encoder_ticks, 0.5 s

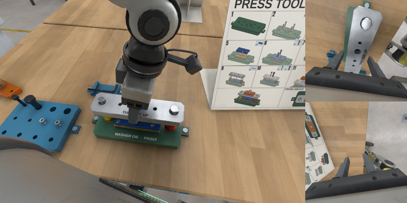R joints 135 80 -107 132 -66 105 119, 280 -301 216, 1 0 -100, -91 -42 -1, 41. L joints 151 8 -143 132 135 -46 170, 283 127 117, -3 18 -98, -98 -19 0, 72. Torso joints 401. Base. Head 20 54. Camera 109 25 404, 55 20 -81, 34 -94 0
3588,2962,835,3552,1302,3248,3403,41,3771,2136,423,3551,3590,1528,3987,72,401,0,0,2048,2277,2667

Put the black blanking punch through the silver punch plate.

3588,2962,835,3552,1302,3248,3403,41,3815,2186,457,3537,3632,1443,3953,72,401,0,0,2048,2277,2667
